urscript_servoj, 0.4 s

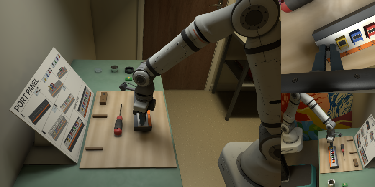R joints 28 23 116 0 42 -6, 469 -218 59, 0 0 -100, -37 -93 0, 7. Torso joints 461. Base. Camera 529 409 674, -6 -80 -60, -100 5 3
servoj([0.4884, 0.3995, 2.0187, -0.0020, 0.7256, -0.1099])
rq_move(239)
set_torso([0.461])
set_base([0.000, 0.000, 0.0000])

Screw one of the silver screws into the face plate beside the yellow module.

servoj([0.4880, 0.3972, 2.0233, -0.0014, 0.7234, 0.2660])
rq_move(254)
